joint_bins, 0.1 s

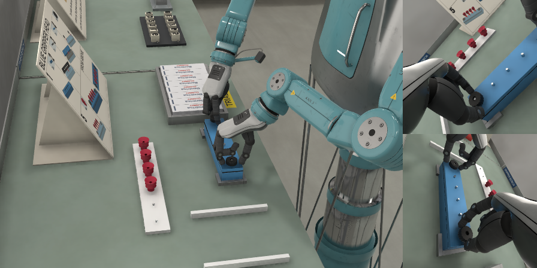R joints 41 48 -82 106 37 -36 18, 364 -134 56, 0 0 -100, 62 79 0, 2, tips 1 34 124, 29 58 124, 6 44 69. L joints 30 26 -76 107 -2 -76 73, 364 58 57, 0 0 -100, -99 10 0, 17, tips 15 -25 124, 15 -69 125, 7 -43 75. Torso joints 478. Base. Camera 645 1084 805, -17 -82 -54, -98 18 3

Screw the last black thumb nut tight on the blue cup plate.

128 128 128 128 128 128 128 0 129 127 128 127 129 127 128 128 128 128 128 128 128 128 128 128 45 128 128 128 128 128 128 128 128 128 128 128 128 128
